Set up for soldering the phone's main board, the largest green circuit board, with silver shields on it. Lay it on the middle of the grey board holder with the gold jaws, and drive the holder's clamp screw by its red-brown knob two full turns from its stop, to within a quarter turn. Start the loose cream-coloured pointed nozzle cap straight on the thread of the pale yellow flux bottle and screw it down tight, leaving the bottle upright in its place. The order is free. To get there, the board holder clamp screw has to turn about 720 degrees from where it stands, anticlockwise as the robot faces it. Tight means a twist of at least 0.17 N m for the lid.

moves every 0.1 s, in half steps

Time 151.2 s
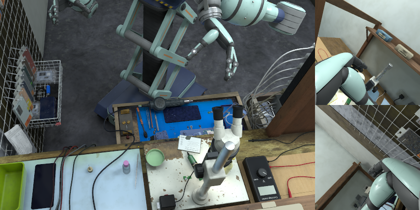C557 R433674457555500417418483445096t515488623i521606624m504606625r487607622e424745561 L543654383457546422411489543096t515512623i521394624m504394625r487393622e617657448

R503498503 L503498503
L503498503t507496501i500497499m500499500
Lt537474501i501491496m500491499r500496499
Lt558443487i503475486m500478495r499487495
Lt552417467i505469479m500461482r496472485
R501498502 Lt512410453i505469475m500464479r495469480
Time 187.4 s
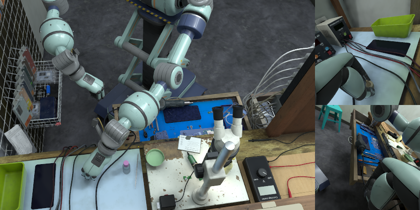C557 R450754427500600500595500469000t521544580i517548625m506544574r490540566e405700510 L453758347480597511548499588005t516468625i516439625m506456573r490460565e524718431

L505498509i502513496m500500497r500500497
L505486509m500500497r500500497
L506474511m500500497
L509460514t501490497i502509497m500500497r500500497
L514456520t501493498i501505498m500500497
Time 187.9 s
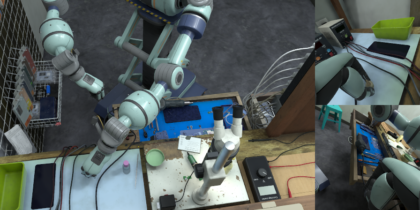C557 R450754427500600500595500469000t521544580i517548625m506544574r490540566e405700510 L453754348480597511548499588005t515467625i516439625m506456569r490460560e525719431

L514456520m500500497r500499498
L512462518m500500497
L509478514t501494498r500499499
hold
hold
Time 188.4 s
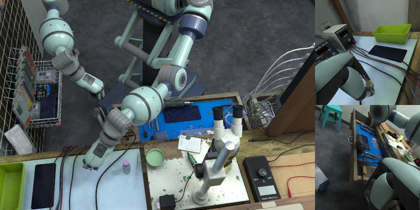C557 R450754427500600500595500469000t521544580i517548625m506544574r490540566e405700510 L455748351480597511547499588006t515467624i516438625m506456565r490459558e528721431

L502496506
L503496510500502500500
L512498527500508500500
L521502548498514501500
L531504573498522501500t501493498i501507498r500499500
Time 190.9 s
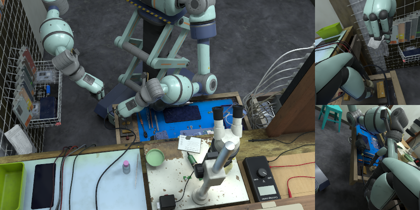C557 R450754427500600500595500469000t521544580i517548625m506544574r490540566e405700510 L479767415490597522589499546006t516467624i516438625m506456565r490458558e568757454

L505518493
L505514496
L503510500
L501508502
L501506502
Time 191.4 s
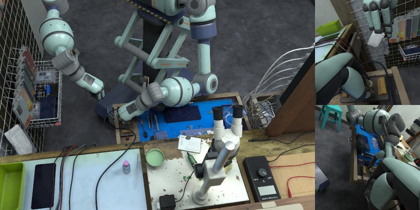C557 R450754427500600500595500469000t521544580i517548625m506544574r490540566e405700510 L480771414490597522589499546006t516467624i516438625m506456565r490458558e569758455

L501506502
hold
hold
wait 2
Rt500501508i499509502
Rt498492529i498528504
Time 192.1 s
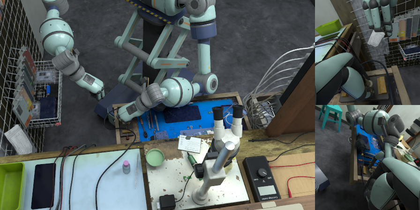C557 R450754427500600500595500469000t521544582i517549625m506544574r490540566e405700510 L480771414490597522589499546006t516467624i516438625m506456565r490458558e569758456

Rt496468543i498544503
Rt495449534i499545499
Rt496453516i500537495
Rt498470501
Rt499487498
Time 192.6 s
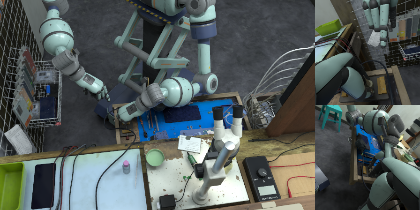C557 R450754427500600500595500469065t515493624i515601625m506544574r490540566e405700510 L480771414490597522589499546006t516467624i516438625m506456565r490458558e569758456

hold
hold
Rt500504501i500499500 Lt501495499
Rt500509501i500496501 L501500502t500498500i500503500
Rt500512501i500493501 Lt500501500i500499500
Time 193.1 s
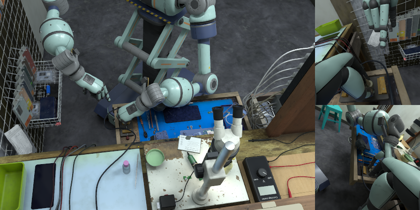C557 R450754427500600500595500469062t515494624i516599626m506544574r490540566e405700510 L480771414490597522589499546006t516468624i516438625m506456565r490458558e569758456

Rt500512501i500493500
Rt500511500i500493499 L501502502i500499500
Rt500511500 Lt500501500i500499500
Rt500512500i500495499 Lt500502500i500497500
Rt500512500i500493500 Lt500508500i500493500m500500501r500500501
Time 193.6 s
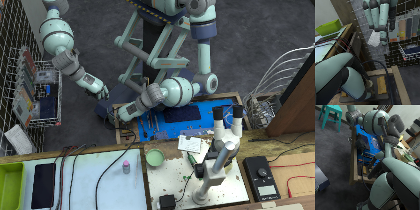C557 R450754427500600500595500469040t515511624i516589625m506544574r490540566e405700510 L480771413490597522589499546008t516469624i516436625m506456565r490458558e569758456

Rt500511500i500490500 Lt499510500i499490500m500502504r500501504
Rt500509500i499489500 Lt499511500i499490500r500501505
Rt500502500i499489500 Lt499509500i499491500m500500506r500501505
Rt500501500i500494500 Lm500499505r500501504
Rt500502500i500495500 Lt500501501i500498501m500499505r500501503
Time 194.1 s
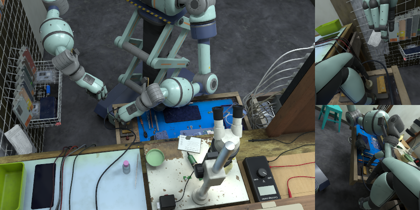C557 R450754427500600500595500469024t515520624i515575626m506544574r490540566e405700510 L480772414490597522589499546025t515482624i515427624m506457572r490460564e569758456

Rt500500499 Lt500496500i500499501
Rt501512497i501486497m500500499r500500499 Lt501489499i501505500m500500499r500500499
Rt500501500i500498500m500500501r501500500 Lt501484497i501511498m500500497r500500497
Rt500508499i501492498m500500499 Lt501488498i501510499
Rt499496501i499505501m500500501r500500501 Lt501494499i500501500m500500497r500500497
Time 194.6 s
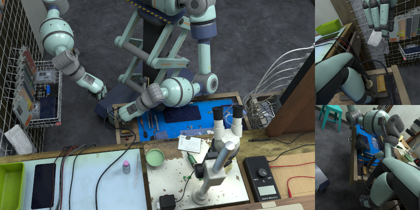C557 R450754427500600500595500469013t515527623i516566624m506544574r491540566e405700510 L480772414491597522589498546015t515476624i516436624m506457571r490460563e569758456

Lt500501501i499494502m500500502r500500503
hold
Rt500498501 L498500501t500502501i499496501m500500502
L501486502t500501500i499496500m500500502
L503464503
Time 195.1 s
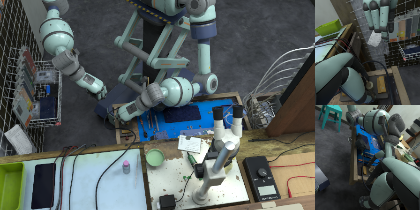C557 R450754427500600500595500469019t515523624i515571625m506544574r490540566e405700510 L480770414491597522589498546020t515478625i515429625m506457573r490460566e569758455

L504444502t500500499
L504436502i500501500m500499501
L513436497498494504500t500499500i500501500
L525440493498488510500
L538450490497480513500
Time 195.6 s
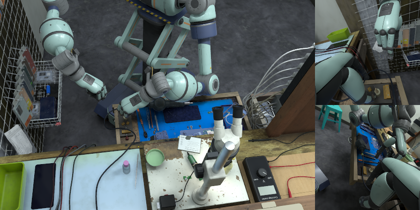C557 R450754427500600500595500469019t515523625i515571625m506544574r490540566e405700510 L483754412485597520586503551020t515477624i515429625m506456574r490460566e569754451

R503498503 L547458485495474517500
R517498496 L552462481495472519500
R538498487 L554464481495472519500e520514525
R556498480 L553464483497470518500
R561500476 L552464481497470518500
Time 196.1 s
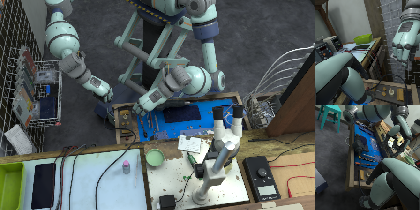C557 R458754423500600500595500469019t515523625i515571625m506544574r490540566e409700507 L495744407465593509568518571020t515477625i515429625m506456574r490460566e578758458

R562498475 L552464481495472519500
R562498475e562502459 L551464484495472519500
R559498478 L551464484495470519500
R550498482 L551464484497470518500
R532498492 L545468486495474517500
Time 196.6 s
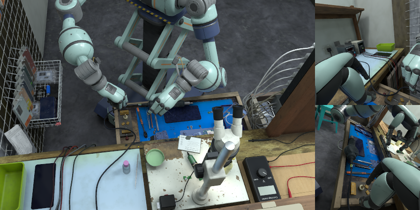C557 R472754417500600501595500469019t515523625i515571625m506544574r490540566e421700498 L508734401448585494542531585020t515477625i515429625m506456574r490460566e582761466

R513498500 L538472487496478514500
L525482493498486510500
L512492498
hold
L501498502
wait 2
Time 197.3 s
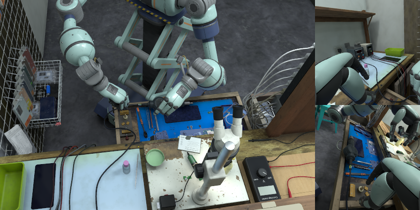C557 R473754417500600500595500469019t515523625i515571625m506544574r490540566e422700498 L512731399444582488533535588020t515477625i515429625m506456574r490460566e582763469

L504502499503496500500
L507506496506492501500
L509510492508490501500e498496491
L512514490511486501500e507492489
R503498503 L517518486514480501500e508490488
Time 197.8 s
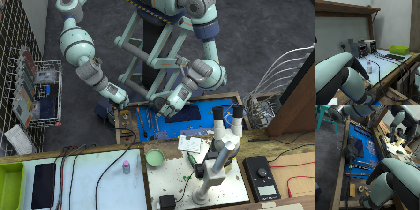C557 R473754417500600500595500469019t515523625i515571625m506544574r490540566e422700498 L513734397445583489526530592020t515477625i515429625m506456574r490460566e584762469

L519522482517474502500e508492488
L524526478518470503500e511488488
L529528476519466505500e514488489
L535528474518462506500e514486489
L538530471517458505500e515486487
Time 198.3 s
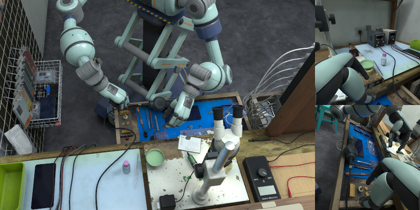C557 R473755416500600500595500469019t515523625i515571625m506544574r490540566e423700498 L520741391445583487498514599020t515477625i515429625m506456574r490460566e589760469

L542530469515454506500e517482486
L546530468514450507500e519482485
L553528467509446508500e520480486
L557526469505446509500e520480486
L562522468500444510500e519478485
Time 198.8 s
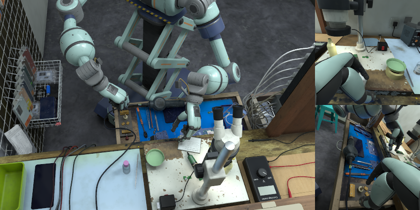C557 R473754416500600500595500469019t515523625i515571625m506544574r490540566e423700498 L532749381449581471453502588020t515477625i515429625m506456574r490460566e597755468

L564518468496444511500e517478483
L566512470490444510500e517478483
L565508472486446511500e516478482
L565500475480450511500e514476483
L565496478478452511500e512478483
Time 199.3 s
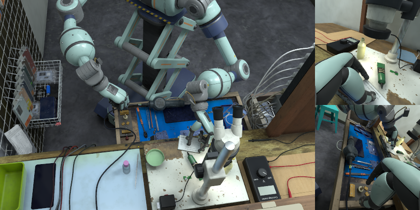C557 R473755416500600500595500469019t515523625i515571625m506544574r490540566e423700498 L550752371463572441417502555020t515477625i515429625m506456574r490460566e605749468

L563490482475456510500e510478481
L558488486472460510500e509480482
L552484488469464510500e508480481
L548482492468470508500e506480482
L543480496468474508500e503484485
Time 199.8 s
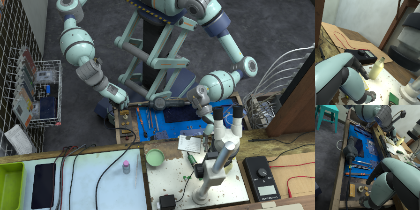C557 R473755416500600500595500469019t515523625i515571625m506544574r490540566e423700498 L565748366482550415403503523020t515477625i515429625m506456574r490460566e611743466

L539478497469478507500e500486484
L533480499471482506500e497490484
L527480501474486506500e497490484
L523482502477490506500e496492485
L518484503480492504500e493496485
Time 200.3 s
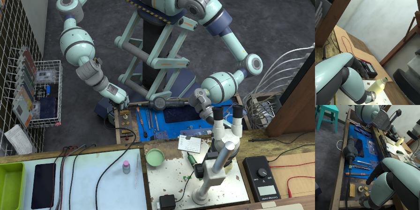C557 R473754416500600500595500469019t515523625i515571625m506544574r490540566e423700498 L573742365493526404400501507020t515477625i515429625m506456574r490460566e614738466

L515488503484494503500e491500486
L510492502490496503500e489502486
L507494502
L504496502497500500500
hold
